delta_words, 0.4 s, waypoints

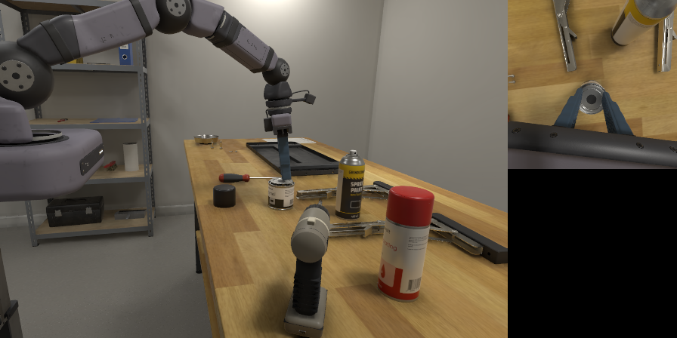R 93 228 872, 13 99 0, -3 0 -100, 42. Camera 327, 0 24 97, 100 -2 0

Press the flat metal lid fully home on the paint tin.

R down 7 close 4
